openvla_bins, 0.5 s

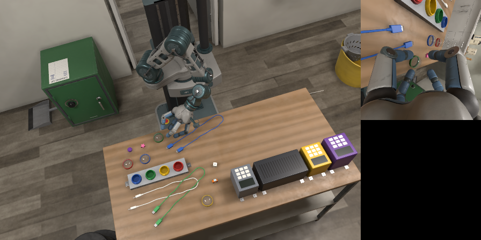R -53 54 1538, -58 71 39, -81 -55 -19, 55, tips 0 -38 157, 37 0 157, 0 37 157, -37 0 157. Base. Camera 2186, -12 -52 -84

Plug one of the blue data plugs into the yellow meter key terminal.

204 128 117 121 118 128 76 128 130 128 127 128 129 128 127 128 129 128 129 128 128 128
